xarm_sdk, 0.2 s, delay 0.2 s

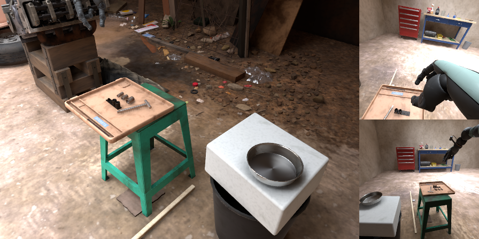R 286 78 687, 8 42 -90, 97 -25 -4, 15, tips 15 25 124, 22 67 126, 5 43 74, -11 41 66, -27 38 60. Base. Camera 767 921 996, -58 -56 -59, -70 72 0
arm.set_servo_cartesian([286.3, 77.7, 687.2, -177.8, -25.3, 74.3])
arm.set_gripper_position(136)
arm.move_thumb(14.6, 25.0, 124.3)
arm.move_index(22.3, 67.3, 125.7)
arm.move_middle(5.0, 43.4, 74.3)
arm.move_ring(-11.3, 40.5, 66.1)
arm.move_little(-27.1, 37.7, 59.9)
base.move(0.0, 0.0, 0.0)

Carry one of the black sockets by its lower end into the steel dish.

arm.set_servo_cartesian([286.6, 77.1, 687.3, -177.8, -25.3, 74.3])
arm.set_gripper_position(141)
arm.move_thumb(14.5, 25.1, 124.3)
arm.move_index(22.4, 67.5, 125.8)
arm.move_middle(5.0, 43.4, 73.7)
arm.move_ring(-11.3, 40.5, 66.2)
arm.move_little(-27.1, 37.7, 60.0)
base.move(-3.6, 0.3, -1.9)
